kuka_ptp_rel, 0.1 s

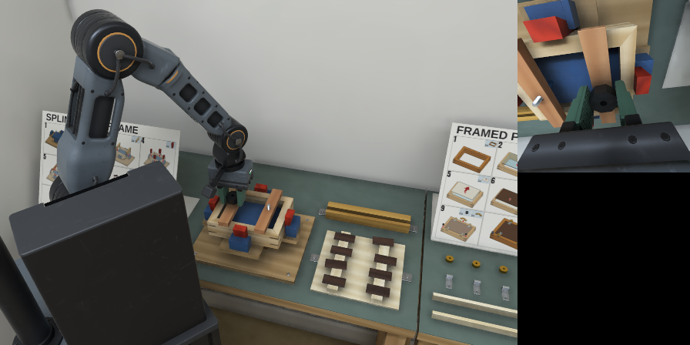R joints 87 15 132 0 33 140, 80 -327 137, 0 1 -100, 73 68 1, 33. Torso joints 572. Base. Camera -705 49 882, 68 -40 -61, -53 -85 -4

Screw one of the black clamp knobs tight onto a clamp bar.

GRIP(45.8)
